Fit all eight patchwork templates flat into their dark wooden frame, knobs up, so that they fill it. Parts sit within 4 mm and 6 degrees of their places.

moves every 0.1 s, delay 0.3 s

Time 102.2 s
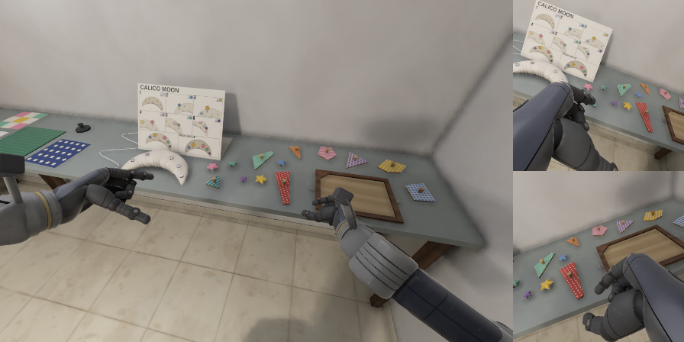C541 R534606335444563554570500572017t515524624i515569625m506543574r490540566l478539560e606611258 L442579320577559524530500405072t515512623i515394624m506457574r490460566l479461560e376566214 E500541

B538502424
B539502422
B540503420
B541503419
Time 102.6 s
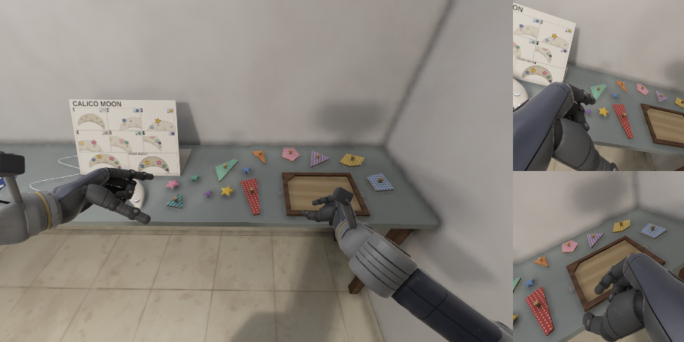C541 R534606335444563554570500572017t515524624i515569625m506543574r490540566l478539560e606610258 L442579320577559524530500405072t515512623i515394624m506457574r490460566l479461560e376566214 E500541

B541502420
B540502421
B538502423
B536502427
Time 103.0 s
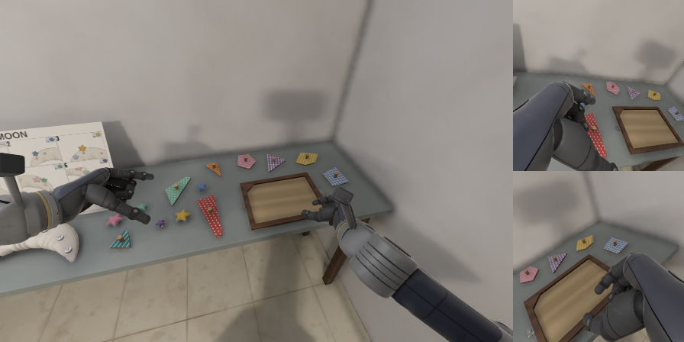C541 R534606335444563554570500572017t515524624i515569625m506543574r490540566l478539560e606610258 L442579320577559524530500405072t515512623i515394624m506457574r490460566l479461560e376566214 E500541

B534502432
B532503436
B529503442
B526502449
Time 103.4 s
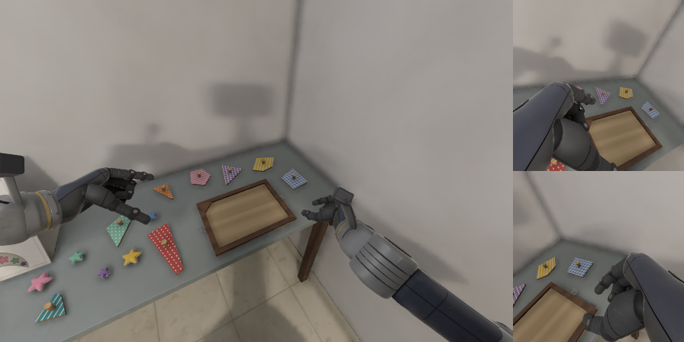C541 R534606334444563554570500572017t515524624i515569625m506543574r490540566l478539560e606610257 L442579320577559524530500405072t515512623i515394624m506457574r490460566l479461560e376566213 E500541

B522502456
B518502463
B514502472
B510501481
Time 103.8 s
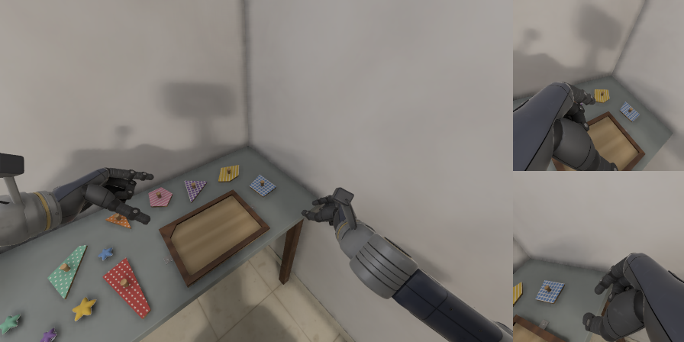C541 R534606334444563554570500572017t515524624i515569625m506543574r490540566l478539560e606610257 L442579320577559524530500405072t515512623i515394624m506457574r490460566l479461560e376566213 E500541

B505501489
hold
hold
hold
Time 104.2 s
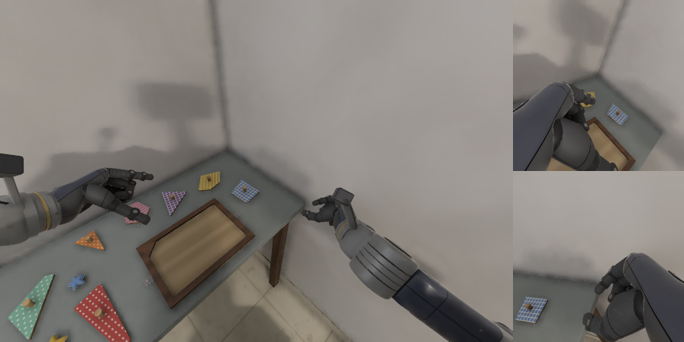C541 R534606334444563554570500572017t515524624i515569625m506543574r490540566l478539560e606610257 L442579320577559524530500405072t515512623i515394624m506457574r490460566l479461560e376566213 E500541

hold
hold
L501505504500498500500t500493502i500507502
L501511508500496500500t500488502i500511502
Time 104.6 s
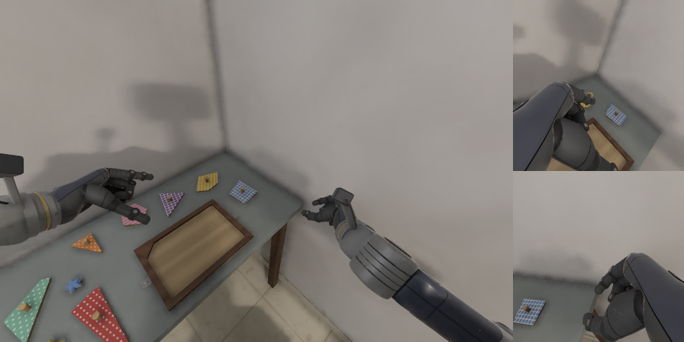C541 R534606334444563554570500572017t515524624i515569625m506543574r490540566l478539560e606610258 L442579320577559524530500405072t515512623i515394624m506457574r490460566l479461560e376566214 E500541

L502518513500493501500t500489501i500512501
L503523517499490502500t500489500i500511500
L505526517499488502500t500491499i500510499e494510528
L505526517500487501500t500490500i500511500e496543530
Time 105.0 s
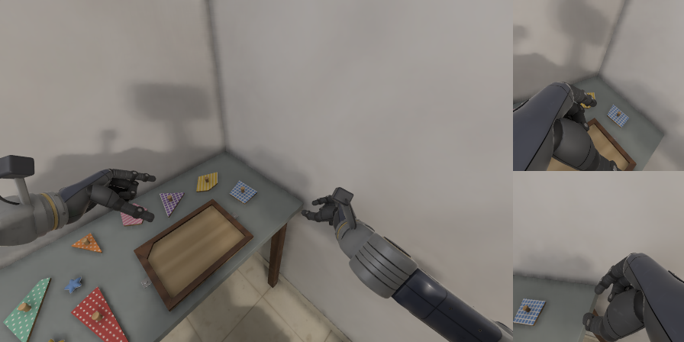C541 R533606335444563554570500572017t515524624i515569625m506543574r490540566l478539560e606610257 L442581322576559526533500406062t515506625i515401626m506457574r490460566l479461560e375565215 E500541

L503527519500485501500t500489500i500512500e501556534
L503530521499483502500t500489500i500512500
L504532523499482502500t500490500i500511500
L505534524499481502500t500491500i500505500
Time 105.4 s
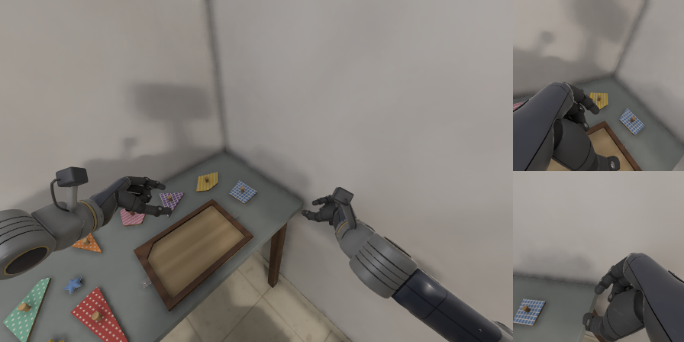C541 R533606335444563554570500572017t515524624i515569625m506543574r490540566l478539560e605611257 L444593331570561538548499412041t515493624i515416625m506457574r490460566l479461560e372570226 E500541

L505535525499481503500t500502500i500501500e524544543
L505535524498481502500t500500499i500503499m500500499r500500499l500500499e527536541
L505533524498481502500t500496500i500502500m500499500e529531538
L504528522498481502500t500496500e530525537
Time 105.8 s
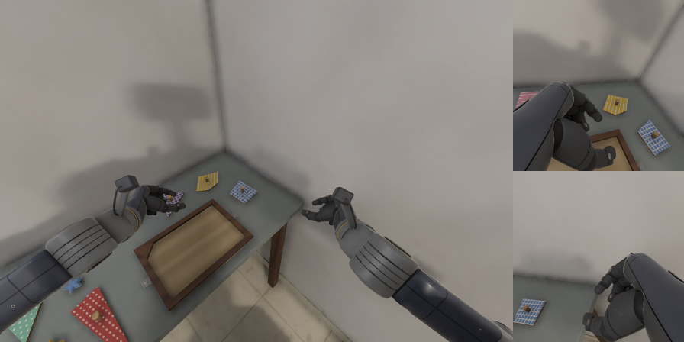C541 R534606334444563554570500572017t515524624i515569625m506543574r490540566l478539560e606611257 L445607341557563553569499427022t515480625i516429626m506457574r490460566l479461560e378594243 E500541

L504522520498482502500t500498500m500500499r500500499l500500499e529519536
L503513518498482501500m500500501r500500501l500500501e529513536
L503506517498482501500t500498500i500502500m500500499r500499500l501500500e529507536
L502502515498482501500t499500500i499500500m500500501r500500501l500500501e528503535
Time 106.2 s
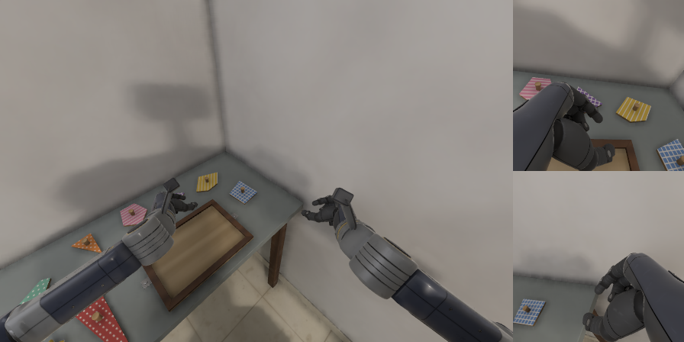C541 R534606334444563554570500572017t515524624i515569625m506543574r490540566l478539560e605611257 L446622353538566565586500449019t515478625i516430625m506456574r490460566l479461559e390608260 E500541

L502501515498482501500t500498500i500502500m500500499r500500499l500500499e528500534
L502501515498482501500i499500500m500500501r500500501l500500501e529497533
L503501515498482500500t500499500r500499500e529494530
L502501515498483500500r500500501l500500501e528492527
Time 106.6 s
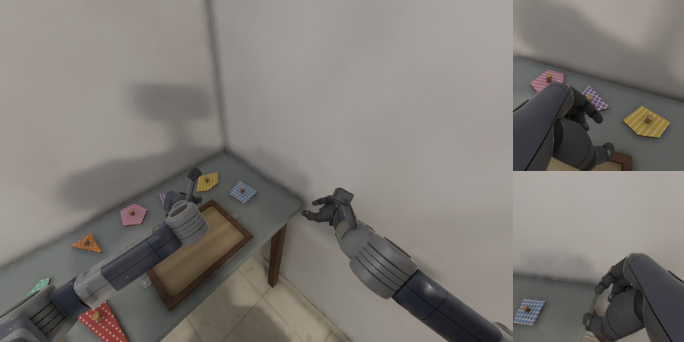C541 R533606334444563554570500572017t515524624i515569625m506543574r490540566l478539560e605611257 L446626361519569570597500475018t515477624i515431626m506456573r490460566l479461559e402611275 E500541

L502501513498485500500e525492523
L501500509499489500500
L501499505500493500500r500500499
L500499502
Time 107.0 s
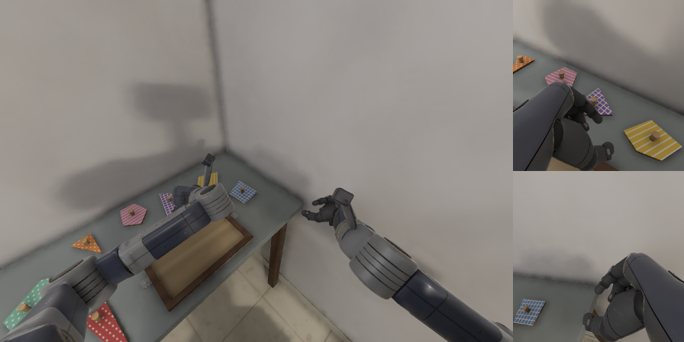C541 R533606334444563554570500572017t515524624i515569625m506543574r490540566l478539560e605611257 L447627368499571570600500502017t515476624i515431626m506457574r490460566l479461560e414609288 E500541

L499499500500499500500
L499500499
hold
hold
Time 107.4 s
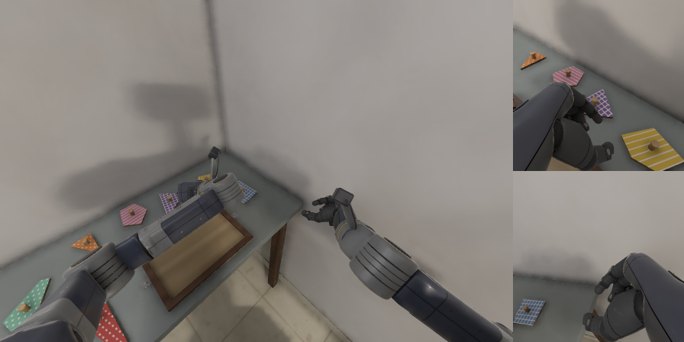C541 R533606334444563554570500572017t515524624i515569625m506543574r490540566l478539560e605611257 L447627371490572569599500514017t515476624i515431626m506457574r490460566l478461560e420608293 E500541

L500499500
L500501506
L501505515
L502510527
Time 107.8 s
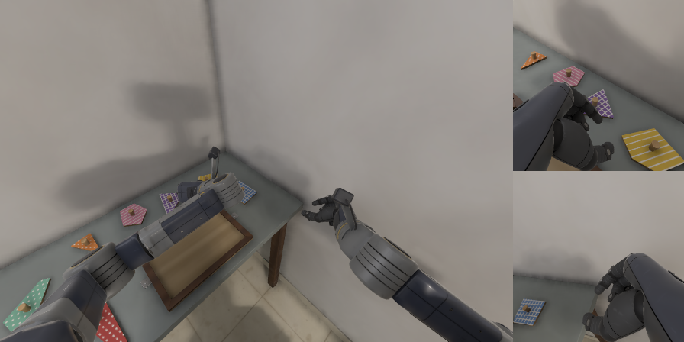C541 R533606334444563554570500572017t515524624i515569625m506543574r490540566l478539560e605611257 L447627371490572569599500514017t515476624i515431626m506457574r490460566l478461560e420608293 E500541

L502512536e516488515
L502513540e519485517
L502514538e522486516
L502514529
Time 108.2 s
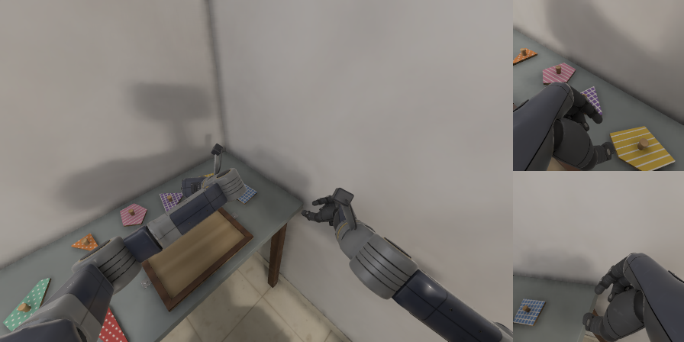C541 R533606334444563554570500572017t515524624i515569625m506543574r490540566l478539560e605611257 L447631380490572569599500514017t515476624i515431626m506457574r490460566l478461560e424606296 E500541

L501513520
L501513513
L500512508500501500500
L499509504
